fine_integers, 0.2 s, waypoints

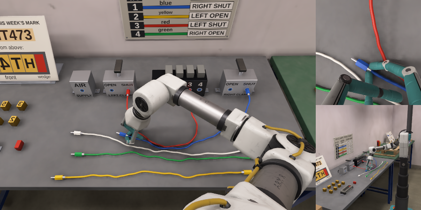R 496 -118 864, 20 33 -92, -47 -79 -39, 36, tips 0 53 154, 9 3 200, -8 6 199. Base. Camera 40 -193 1594, 62 -7 -78, -13 -99 -2
49623,-11773,86428,-26556,7257,-1463,3550,0,5323,15409,898,346,20046,-779,560,19924,0,0,0

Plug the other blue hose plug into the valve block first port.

49970,-12332,89442,-26307,8208,-1630,2117,0,5332,15452,-237,643,19815,422,250,19505,17,4,0
